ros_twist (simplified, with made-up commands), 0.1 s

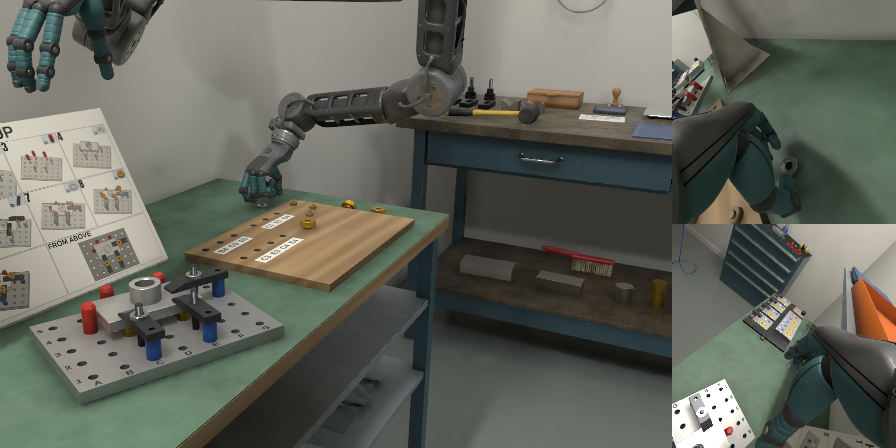R 634 -48 370, 0 0 -100, 100 0 0, 96, tips 15 -12 123, 21 106 124, 4 106 125, -13 107 122. L -30 -150 11, 0 1 -100, -94 34 0, 22, tips 16 -22 106, 17 -73 107, 6 -44 74, -10 -40 66. Base. Camera 1303 565 471, -88 -35 -32, -38 93 1

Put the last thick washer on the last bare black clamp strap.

right_twist: {linear: {x: 0.000, y: 0.000, z: 0.000}, angular: {x: 0.00, y: 0.00, z: 0.00}}
right_gripper: {position: 0.096}
right_thumb: {thumb_x: 0.000, thumb_y: 0.000, thumb_z: 0.000}
right_index: {index_x: 0.000, index_y: 0.000, index_z: 0.000}
right_middle: {middle_x: 0.000, middle_y: 0.000, middle_z: 0.000}
right_ring: {ring_x: 0.000, ring_y: 0.000, ring_z: 0.000}
left_twist: {linear: {x: 0.002, y: 0.002, z: -0.031}, angular: {x: 0.00, y: 0.00, z: 0.00}}
left_gripper: {position: 0.022}
left_thumb: {thumb_x: 0.000, thumb_y: 0.000, thumb_z: 0.000}
left_index: {index_x: 0.000, index_y: 0.000, index_z: 0.000}
left_middle: {middle_x: 0.000, middle_y: 0.000, middle_z: 0.000}
left_ring: {ring_x: 0.000, ring_y: 0.000, ring_z: 0.000}
cmd_vel: {linear: {x: 0.000, y: 0.000}, angular: {z: 0.00}}
